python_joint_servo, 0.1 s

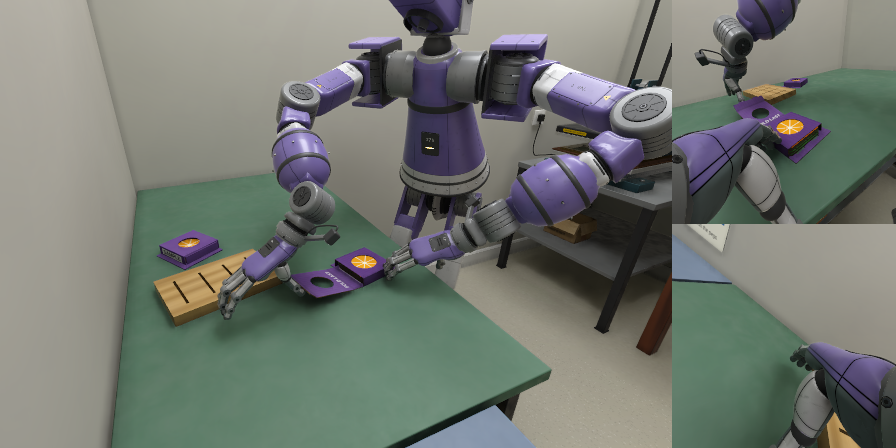R joints 104 10 -118 60 -131 58 -79, 659 -85 32, 7 -3 -100, 90 -42 7, 96, tips 15 -30 112, 21 124 113, 4 124 114, -13 125 110. L joints 103 57 -128 113 -53 5 147, 352 98 21, -27 -37 -89, -70 71 -9, 96, tips 15 19 119, 22 -113 120, 4 -113 121, -12 -114 118. Torso joints 455. Base. Camera 1069 348 491, -75 -49 -44, -55 84 0
right.servo_j([1.821, 0.181, -2.067, 1.053, -2.286, 1.016, -1.374])
right.gripper.move(0.096)
right.move_thumb(0.015, -0.030, 0.112)
right.move_index(0.021, 0.124, 0.113)
right.move_middle(0.004, 0.124, 0.114)
right.move_ring(-0.013, 0.125, 0.110)
left.servo_j([1.798, 1.001, -2.241, 1.976, -0.922, 0.086, 2.566])
left.gripper.move(0.096)
left.move_thumb(0.015, 0.019, 0.119)
left.move_index(0.022, -0.113, 0.120)
left.move_middle(0.004, -0.113, 0.121)
left.move_ring(-0.012, -0.114, 0.118)
torso.move(0.455)
base.move(0.000, 0.000, 0.000)

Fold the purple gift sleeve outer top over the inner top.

right.servo_j([1.879, 0.225, -2.042, 1.165, -2.227, 1.061, -1.408])
right.move_thumb(0.015, -0.031, 0.112)
right.move_middle(0.004, 0.124, 0.113)
left.servo_j([1.832, 0.967, -2.289, 1.963, -0.917, 0.081, 2.594])
left.move_thumb(0.015, 0.020, 0.119)
left.move_index(0.019, -0.111, 0.121)
left.move_middle(0.004, -0.114, 0.121)
